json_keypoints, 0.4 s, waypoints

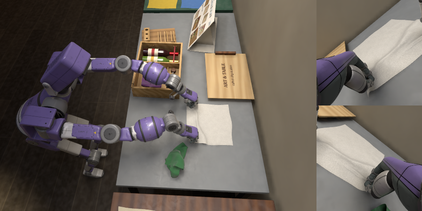R 786 -95 16, 2 0 -100, 100 7 2, 0, tips 15 48 121, 21 55 125, 4 56 124, -12 52 122. L 785 119 14, 2 0 -100, -100 7 -1, 0, tips 16 -47 121, 22 -54 124, 4 -55 125, -12 -51 122. Base. Camera 714 -688 1202, -9 56 -83, 100 9 -4
{"right": {"points": [783.9, -95.3, 136.3, 775.8, -95.7, 16.2, 795.7, -94.3, 16.5], "thumb": [15.5, 47.6, 120.9], "index": [21.1, 55.1, 124.6], "middle": [4.1, 56.5, 124.4], "ring": [-12.4, 51.9, 121.9]}, "left": {"points": [782.7, 118.1, 134.4, 774.6, 119.2, 14.2, 794.5, 117.8, 14.5], "thumb": [15.9, -46.7, 121.5], "index": [21.5, -54.3, 124.4], "middle": [3.9, -55.4, 124.6], "ring": [-12.4, -50.8, 121.9]}, "base": [0.0, 0.0, 0.000]}

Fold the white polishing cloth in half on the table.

{"right": {"points": [769.7, -96.1, 152.4, 761.4, -96.5, 32.3, 781.4, -95.1, 32.6], "thumb": [17.6, 57.5, 116.6], "index": [20.1, 44.1, 120.6], "middle": [4.4, 51.9, 122.4], "ring": [-12.4, 51.7, 121.9]}, "left": {"points": [775.5, 119.2, 150.5, 767.2, 120.2, 30.4, 787.2, 118.8, 30.7], "thumb": [17.2, -57.6, 116.0], "index": [20.5, -45.1, 120.4], "middle": [3.9, -50.9, 122.5], "ring": [-12.4, -51.2, 121.9]}, "base": [0.1, 0.2, 0.000]}
